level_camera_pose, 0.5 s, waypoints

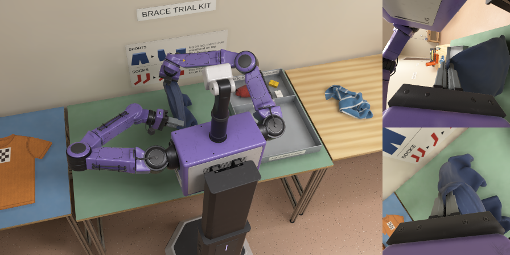R -104 1461 1381, -16 94 31, 97 21 -13, 8. L -33 1437 1096, 95 31 -4, -31 95 1, 7. Base. Camera 1770, 1 80 60, 100 -1 0
R474865595484594531597521487008 L492859524595531496469595501007 B500500500

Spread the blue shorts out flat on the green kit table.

R480865598485594532596521483009 L494859525595531492469595502004 B500500527
